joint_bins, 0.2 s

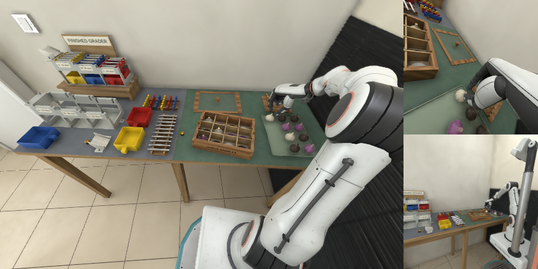R joints 25 23 91 29 66 -106, 680 -122 77, 7 5 -100, 76 64 8, 5, tips 21 48 176, 22 86 178, 9 62 105, -14 57 94, -30 56 84. Torso joints 373. Base. Camera 17 168 614, 63 10 -77, 16 -99 0

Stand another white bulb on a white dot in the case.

127 129 132 132 123 126 10 128 128 128 128 128 128 128 128 128 128 128 128 128 128 128 128 128 128 128
